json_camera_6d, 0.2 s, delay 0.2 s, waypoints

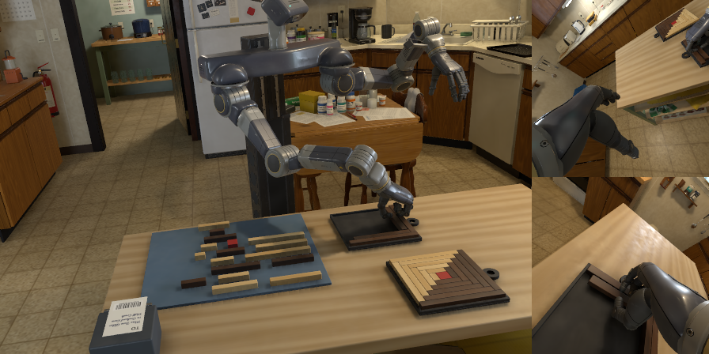R 376 121 1410, 6 89 45, 99 -12 11, 4, tips 18 33 106, 18 59 108, 7 44 66, -10 41 59, -22 41 54. L 597 -275 1629, 8 92 38, -42 -32 85, 96, tips 15 12 123, 21 -106 124, 4 -106 125, -13 -107 122, -28 -104 102. Base. Camera 696, -8 -92 -38
{"right": {"position": [0.376, 0.121, 1.410], "rotation": [-0.155, -0.440, 0.885, 0.986, -0.121, 0.112], "gripper": 0.004, "thumb": [0.018, 0.033, 0.106], "index": [0.018, 0.059, 0.108], "middle": [0.007, 0.044, 0.066], "ring": [-0.010, 0.041, 0.059], "little": [-0.022, 0.041, 0.054]}, "left": {"position": [0.597, -0.275, 1.629], "rotation": [-0.904, 0.225, -0.363, -0.421, -0.318, 0.850], "gripper": 0.096, "thumb": [0.015, 0.012, 0.123], "index": [0.021, -0.106, 0.124], "middle": [0.004, -0.106, 0.125], "ring": [-0.013, -0.107, 0.122], "little": [-0.028, -0.104, 0.102]}, "base": [0.000, 0.000, 0.000]}

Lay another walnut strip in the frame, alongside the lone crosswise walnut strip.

{"right": {"position": [0.379, 0.122, 1.409], "rotation": [-0.154, -0.439, 0.885, 0.986, -0.121, 0.112], "gripper": 0.000, "thumb": [0.018, 0.035, 0.105], "index": [0.019, 0.057, 0.108], "middle": [0.007, 0.044, 0.067], "ring": [-0.010, 0.041, 0.059], "little": [-0.021, 0.040, 0.055]}, "left": {"position": [0.598, -0.275, 1.629], "rotation": [-0.904, 0.225, -0.363, -0.420, -0.317, 0.850], "gripper": 0.096, "thumb": [0.015, 0.012, 0.123], "index": [0.021, -0.106, 0.124], "middle": [0.004, -0.106, 0.125], "ring": [-0.013, -0.107, 0.122], "little": [-0.028, -0.104, 0.102]}, "base": [0.000, 0.000, 0.000]}
